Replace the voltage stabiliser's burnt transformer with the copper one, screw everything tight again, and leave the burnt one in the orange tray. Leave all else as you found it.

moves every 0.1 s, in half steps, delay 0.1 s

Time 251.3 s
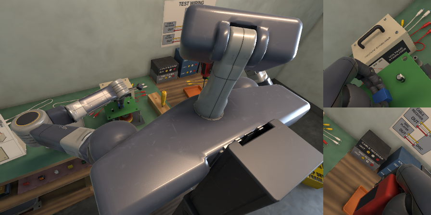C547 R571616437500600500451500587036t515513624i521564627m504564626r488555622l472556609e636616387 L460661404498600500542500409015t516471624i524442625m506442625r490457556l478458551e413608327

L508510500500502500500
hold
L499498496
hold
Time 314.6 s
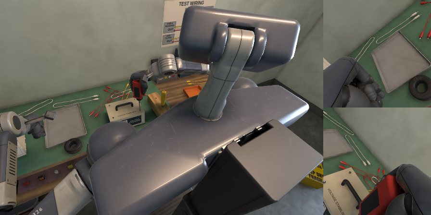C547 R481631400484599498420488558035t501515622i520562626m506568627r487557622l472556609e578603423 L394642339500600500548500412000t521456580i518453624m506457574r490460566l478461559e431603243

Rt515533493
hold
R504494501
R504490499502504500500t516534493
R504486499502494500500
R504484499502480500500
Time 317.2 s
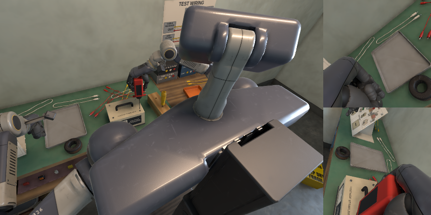C547 R482627399490599488401489493036t507514623i520563626m505566627r488555621l472556609e582612422 L394642339500600500548500412000t521456580i518453624m506457574r490460566l478461559e431603243

hold
R504498499
R504494499 L504498501
R505470505 L518496519505498497500
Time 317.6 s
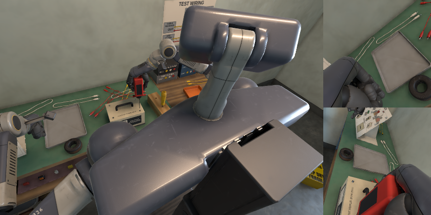C547 R482627399490599488401489492036t506514623i520563626m505566627r488556622l472556609e582612422 L394642339500600500548500412000t521456580i518453624m506457574r490460566l478461559e431603243

R506444517 L537492540511496492500
R512452549500496500500 L552488557516494487500e478504523
R522474579500494502500 L561486569517494484500e473504526
R526486599498496502500 L566486574519494484500e470506535
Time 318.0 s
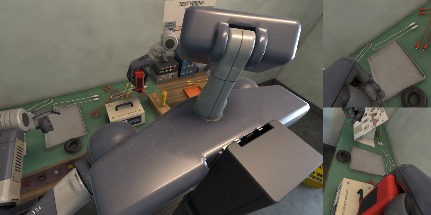C547 R483619407490599488401489490036t506514623i520563626m505566627r488556622l472556609e582609423 L402640349507599509551504414000t521456580i518453624m506457574r490460566l478461559e426604247

R524488601498496500500 L568486574519494484500e469510539
R523488591500496500500 L566486572521492482500e469512539
R519488582500496500500 L566488572521492482500e467514548
R515488566500496500500 L566486572521494483500e466516556
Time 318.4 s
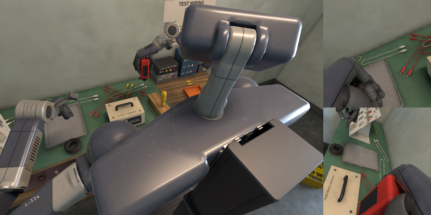C547 R488617428489599487402488487036t506514623i520563626m505566627r488556622l472556609e582608423 L417637367519595524556509418000t521456580i518453624m506457574r490460566l478461559e420606256

R511490547 L566486572521494483500e468520562
R509494525 L566488572519492484500e467524570
L566488574519492484500e468526576
L566486572521492482500e475534580
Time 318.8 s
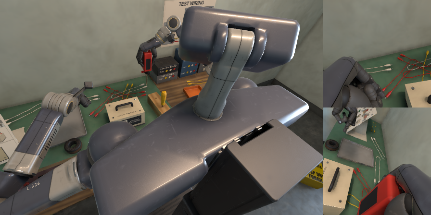C547 R490615437490598486402488486036t506514623i520563626m505566627r488556622l472556609e581607423 L430635382528589537561513422000t521456580i518453624m506457574r490460566l478461559e414609266

R502498498 L566486572521492482500e483546587
L566488572521492483500e488546590
L566490574521492483500
L566490574521492483500
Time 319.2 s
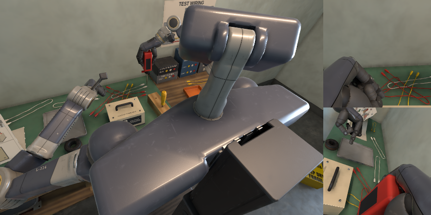C547 R490616437490599487402488486036t506514623i520563626m505566627r488556622l472556609e581606423 L444632399537578551567516428000t521456580i518453624m506457574r490460566l478461559e410618285

L566488572521492483500e515552597
L566488572519494484500
L568488572519494484500
L568492566516494487500e539540590
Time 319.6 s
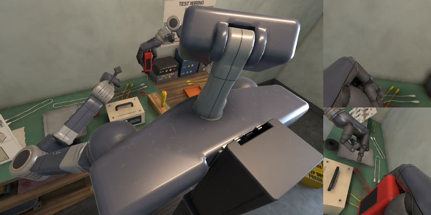C547 R490616437490599487402488486036t506514623i520563626m505566627r488556622l472556609e581606423 L459629416543564564573517434000t521456580i518453624m506457574r490460566l478461559e413629306

L568494556511496492500e535522585
L561496539507498494500e530510569
L548498525504498497500e525504552
L527498513
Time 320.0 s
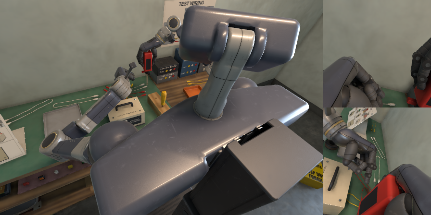C547 R490616437490599486402488486036t506514623i520563626m505566627r488556622l472556609e581607423 L475628430546555570576517437000t521456580i518453624m506457574r490460566l478461559e422635327

hold
hold
L499498496
hold
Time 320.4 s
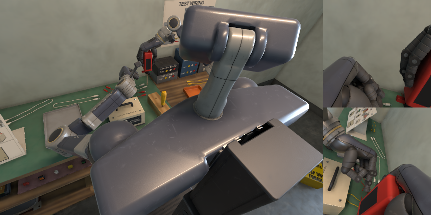C547 R490616437490599487402488486036t506514623i520563626m505566627r488556622l472556609e581607423 L477628431545555571577517438000t521456580i518453624m506457574r490460566l478461559e422635328

hold
Rt503535491r499499500 L499498496
R499496496
L499498496
hold
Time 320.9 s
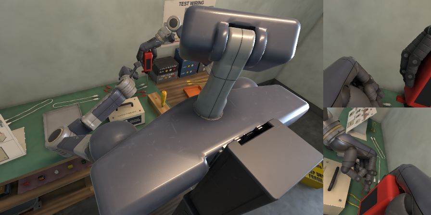C547 R490616437490599486402488486035t504514623i520563626m505567627r486556622l472556609e581607423 L477628431545555571576517438000t521456580i518453624m506457574r490460566l478461559e422635328

hold
Rt506534492
L506500501
L516500509
L523498512
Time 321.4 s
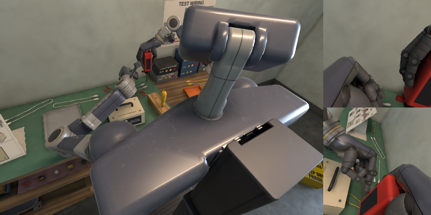C547 R490616437490599487402488486035t504514623i520563626m505567627r486556622l472556609e581606423 L478628432545555571576517438000t521456580i518453624m506457574r490460566l478461559e423635329

L522498510
L520498506
L517498505e506492517
L515500503
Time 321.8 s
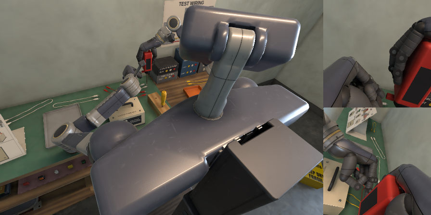C547 R490616437490599486402488486035t504514623i520563626m505567627r486556622l472556609e581606423 L482628434545555571577517438000t521456580i518452625m506457574r490460566l478461559e425634334

Rt507534492i500480492 L510500500
R499496496500498502500 L504498497
R501496496 L488498492
L475498487
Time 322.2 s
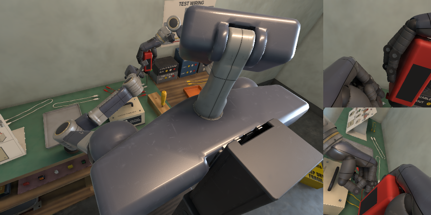C547 R490615437489599487402487485035t505514623i520563626m505567627r486556622l472556609e581607423 L484628435545555571576517438000t521456580i518452625m506457574r490460566l478461559e426634335

L466498482
L470498484
hold
L497500496
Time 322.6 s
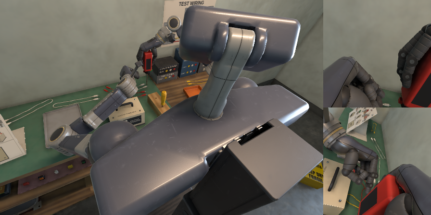C547 R490615437489599487402487485035t505514623i520563626m506567627r486556622l472556609e581607423 L477627432545554571577517438000t521456580i518452625m506457574r490460566l478461559e423635328

hold
hold
R527518501500494500500t508535492 L472498481e484494471
R550540506500488498500 L443498460498500502500e469494439
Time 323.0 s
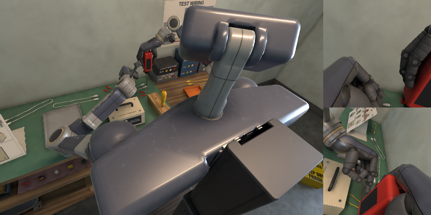C547 R490616437489598487402487485035t505514623i520563626m506567627r486556622l472556609e581607423 L477628432545555570576517438000t521456580i518452625m506457574r490460566l478461559e423635328

R563552508500486498500 L433502442493502507500e464484422
R565552507500484498500 L435506431486506511500e461468416
R557542509498486500500 L438506425481508516500e462454414
R542530506498490500500 L441510422477508519500e466446413
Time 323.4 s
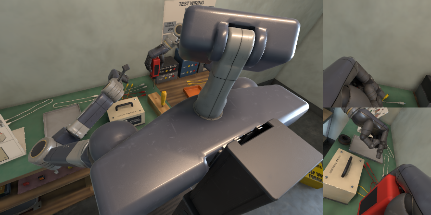C547 R504628439492598485404488474036t506514623i520563626m506566627r486555622l472556609e591616420 L462629419543562565574517435000t521456580i518452625m506457574r490460566l478461559e413629307

R523514502 L443510420477508519500e476446413
L443510420477508519500e484444411
L443510422477508519500e490442412
L445510421477508519500e499446414
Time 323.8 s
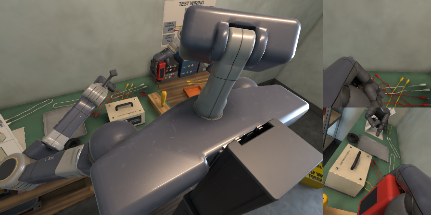C547 R508631440492598484405487471036t506514623i520563626m506566627r486555622l472556609e592618419 L450632403537576553568516429000t521456580i518452625m506457574r490460566l478461559e410620292

R502498500 L445510421477508519500e508448417
L445510421477508519500
R502496498 L445512421477508519500
L445512421477508519500
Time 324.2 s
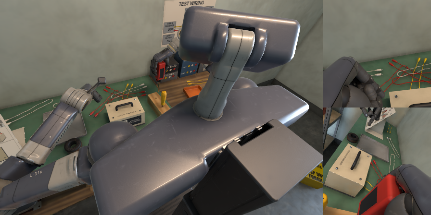C547 R508631440492598484405487471036t506514623i520563626m506566627r486555622l472556609e592618419 L436635383527590535561513422000t521456580i518452625m506457574r490460566l478461559e413608269

L443512422478508521500e530466435
L443512422478508521500
L445512421477508519500
L448514423477508519500
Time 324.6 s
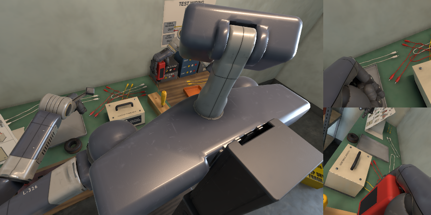C547 R508631440492598484405488471036t506514623i520563626m506566627r486555622l472556609e592617419 L424638368515597521555509417000t521456580i518452625m506457574r490460566l478461559e419603258

L451510430479508517500
Re498498502 L457510439480508514500e525482471
Rt506535491 L468508451486506513500e520486478
L479504466490502510500e513488485
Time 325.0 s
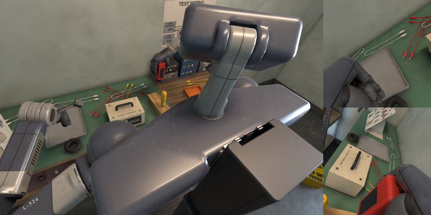C547 R508631440492598484405487471036t506514623i520563626m506566627r486555622l472556609e592617419 L413641352504600505550502413000t521456580i518452625m506457574r490460566l478461559e425600248

L490500482
hold
hold
hold
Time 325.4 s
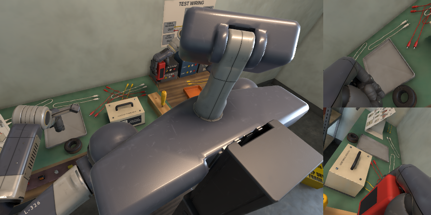C547 R508631440492598484405488471035t505514623i520563626m506567627r486555622l472556609e592617419 L409642347500600500549500413000t521456580i518452625m506457574r490460566l478461559e428599246

L502500498500502500500
R501500496
R491512487502496500500
R484524481
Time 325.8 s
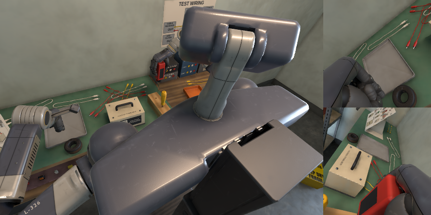C547 R508631440492598484405488471035t505514623i520563626m506567627r486555622l472556609e592618419 L409642347500600500548500412000t521456580i518452625m506457574r490460566l478461559e428599246

R486528480502496500500
R493526487
R499524494
R502524498
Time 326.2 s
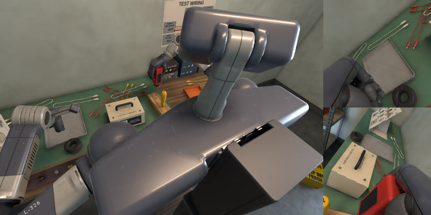C547 R505639437493599485406488468035t505514623i520563626m506567627r486555622l472556609e591623418 L409642347500600500548500412000t521456580i518452625m506457574r490460566l478461559e428599246

R502528500e503512493
R502534498e505514493
R502540498e504520491
R502544500e500522492
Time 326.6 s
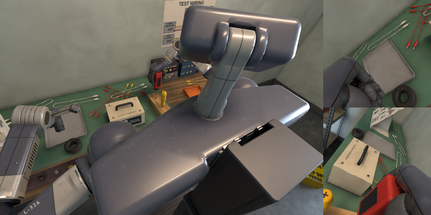C547 R505647436493599485406488468035t505514623i520563626m506567627r486555622l472556609e592626416 L409642347500600500548500412000t521456580i518452625m506457574r490460566l478461559e428599246

R502542500e500520492
R502538498e500520492
R502528498e501514494
R502518498
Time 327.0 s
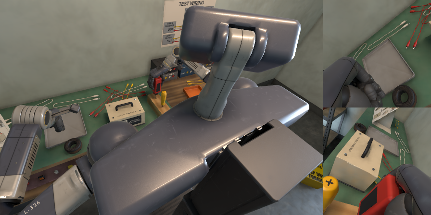C547 R505655437493599485406488468035t505514623i520563626m506567627r486555622l472556609e592630415 L409642347500600500548500412000t521456580i518452625m506457574r490460566l478461559e428599246

R502508500
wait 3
Rt503518498i500489497m500493498
Rt500501500i500499500m500499500
Rt500499500i500501500m500501500r500502500l500502500
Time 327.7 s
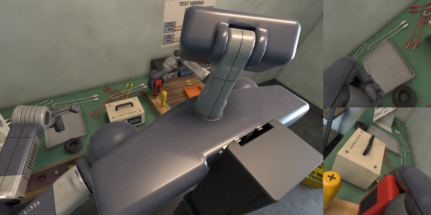C547 R505657437493599485406488468036t505514623i521563626m506567627r486555622l472556609e592631414 L409642347500600500548500412000t521456580i518452625m506457574r490460566l478461559e428599246

Rt500498500i499503500m500503500r500503500l500503500
Rt500497499i500503499m500504499r500505500l500505500
Rt503496500i500511499m500510499r500512500l500508500
Rt507490500i500521498m499515498r500526500l499521501
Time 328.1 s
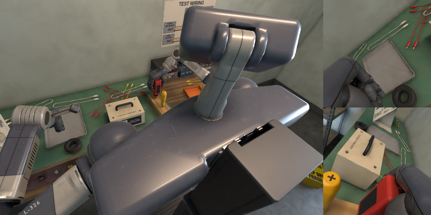C547 R505657437493599485406488468042t505511623i520566626m506570628r486558622l472559609e592631414 L409642347500600500548500412000t521456580i518452625m506457574r490460566l478461559e428599246

Rt507485501i500524499m499520498r501531500l500530499
Rt505490501i500517500m499516499l498525498
Rt503498500r501512499l501513497
Rt502503501m499503500l501505498
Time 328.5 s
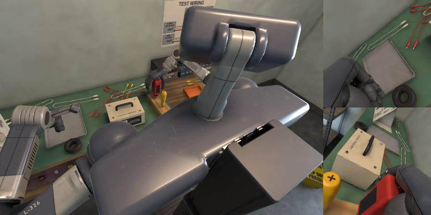C547 R505657437493599485406488468079t513497624i520591625m505591626r487590622l471590609e592631414 L409642347500600500548500412000t521456580i518452625m506457574r490460566l478461559e428599246

hold
hold
Ri501500500
hold
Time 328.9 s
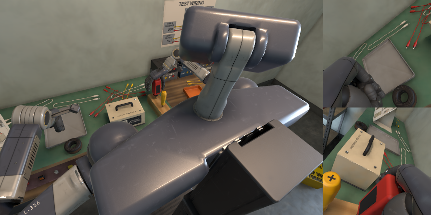C547 R505657437493599485406488468079t515500625i521594626m504594626r487594621l473593608e592631414 L409642347500600500548500412000t521456580i518452625m506457574r490460566l478461559e428599246

hold
R502466500
R502432500
R502412498e494454520
R504406499e494444522
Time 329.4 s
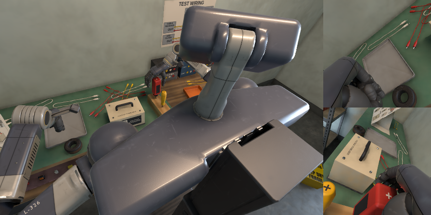C547 R505647437493599485406488468079t515500625i521594626m504594626r487594621l473593608e592628416 L409642347500600500548500412000t521456580i518452625m506457574r490460566l478461559e428599246

R512408508
R522416520
R543442540
R558468556 L502498500
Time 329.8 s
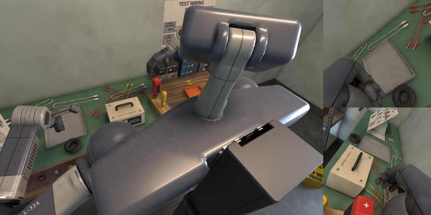C547 R508628440493599485406488468079t515500625i521594626m504594626r487594621l473593608e591617420 L409642347500600500548500412000t521456580i518452625m506457574r490460566l478461559e428599246

R555482550e513474502
R540488537
R522494520
R507498505500500500500
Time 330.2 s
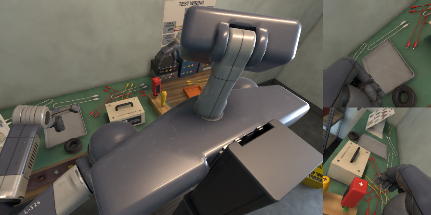C547 R518625450492599485406488468079t515500625i521594626m504594626r487594621l473593608e593611420 L409642347500600500548500412000t521456580i518452625m506457574r490460566l478461559e428599246

hold
hold
R520498490500524498500 L500518502500478500500
R541496481501552494500 L497538507500454500500
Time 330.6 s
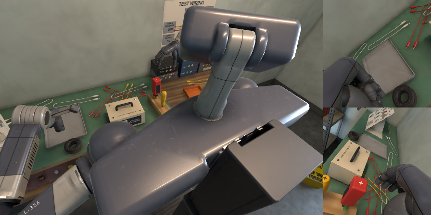C547 R520625450492599485404489475079t515500625i521594626m504594626r487594621l473593608e596612419 L409644348500600500554500416000t521456580i518452625m506457574r490460566l478461559e427598246

R556494476501570494500e595522456 L498548509500440500500
R562492473501580494500e601514445 L496554509500430500500
R564492473501584494500e589506443 L494558511500426502500
R562494471498584492500e580494443 L492558512500428502500
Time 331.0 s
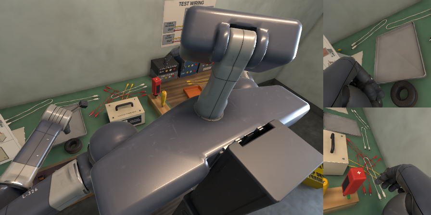C547 R531624446491599490403493525079t515500625i521594626m504594626r487594621l473593608e613615411 L408654349501600500584499446000t521456580i518452625m506457574r490460566l478461559e421599254

R560494472498584492500 L492554510500434502500
R562492471500584492500 L496548509500440500500
R562492471500584492500 L497538507500452500500
R562492471499584494500e533448471 L498528502498466500500
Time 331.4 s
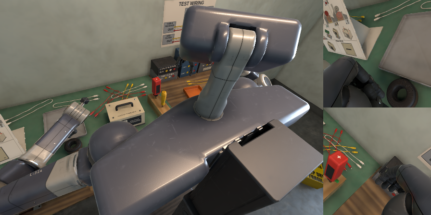C547 R546622439493600497444499583079t515500625i521594626m504594626r487594621l473593608e630610397 L406666352500600501600500494000t521456580i518452625m506457574r490460566l478461559e411610275

R562492471499584494500 L500516500498480500500
R560492474500582492500e514432489
R556494474500576492500e507408486
R551494478498570492500e502404487
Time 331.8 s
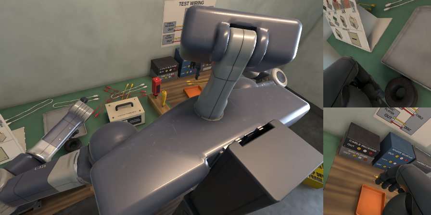C547 R558621435496600500495499600079t515500625i521594626m504594626r487594621l473593608e634600394 L406668352500600500600500503000t521456580i518452625m506457574r490460566l478461559e410612278

R539494482499556494500e495430495
R528496486499538496500e490458500
R515498493500520498500e493482504
hold
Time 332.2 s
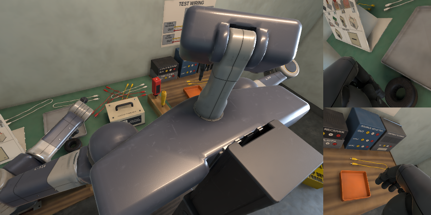C547 R566621431500600501532499595079t515500625i521594626m504594626r487594621l473593608e633585392 L406668352500600500600500503000t521456580i518452625m506457574r490460566l478461559e410612278

hold
Li500499500
Lt499499508i499491502m500500504
Lt498508529i500473505m499495523
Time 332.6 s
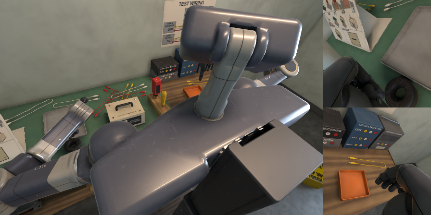C547 R566621431500600501532499595079t515500625i521594626m504594626r487594621l473593608e633585392 L406668352500600500600500503000t521456582i518452624m506457575r490460566l478461559e410612278

Lt495532543i501458504m499478542
Lt495551533i505452498m500446543l501500500
Lt496545514i506470497m501448526
Lt498527499i505481495m501461507
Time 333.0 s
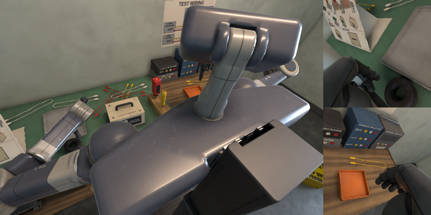C547 R566621431500600501532499595079t515500625i521594626m504594626r487594621l473593608e633585392 L406668352500600500600500503080t516502625i521403627m506411625r490460566l478461559e410612278

Lt500511497m501483500
Lt500504499
Li500498500
hold
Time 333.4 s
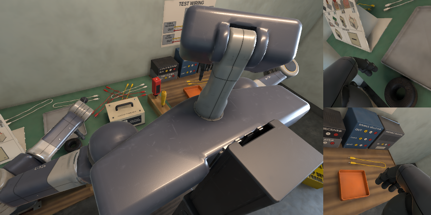C547 R566621431500600501532499595079t515500625i521594626m504594626r487594621l473593608e633585392 L406668352500600500600500503096t515512623i524394624m506394625r490460566l479461559e410612278

hold
L487520505t500499500i500502501m500501500
L476542511
L476554513
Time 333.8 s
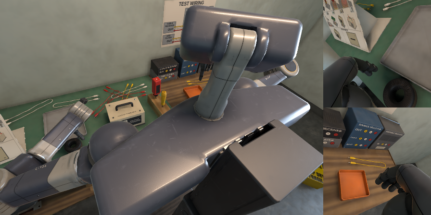C547 R566621431500600501532499595079t515500625i521594626m504594626r487594621l473593608e633585392 L404673354500600500600500503096t515511623i524395625m506394625r490460566l479461559e411614279

L484556509e502522508
L491556504e503522505
L498554498e505524503
L502548498e505520503
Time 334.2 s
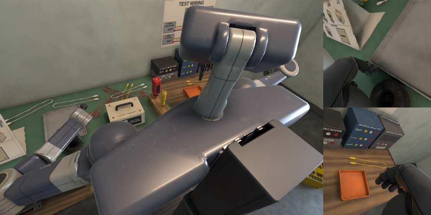C547 R566621431500600501532499595079t515500625i521594626m504594626r487594621l473593608e633585392 L401684355500600500600500503096t515511623i524395625m506395625r490460566l479461559e411618280

L502538498
L500520498
hold
hold
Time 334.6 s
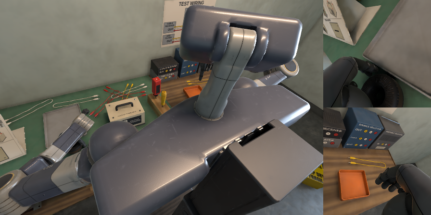C547 R566621431500600501532499595079t515500625i521594626m504594626r487594621l473593608e633584392 L401691355500600500600500503096t515511623i524395625m506395625r490460566l479461559e412622281

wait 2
Lt500491501i500505501m500504500
Li500506501m500505500
Lt500492501i500505500m500505500
Lt500494500i500504500m500505500
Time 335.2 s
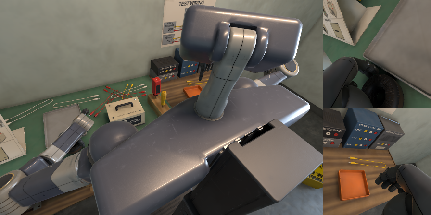C547 R566621431500600501532499595079t515500625i521594626m504594626r487594621l473593608e633585392 L401691355500600500600500503087t515502624i524402626m506399625r490460566l479461559e412622281

Lt500494500i500504500m500505500
Lt500499500i500505500m500505500
Li500504500m500505500
Li500504500m500505500
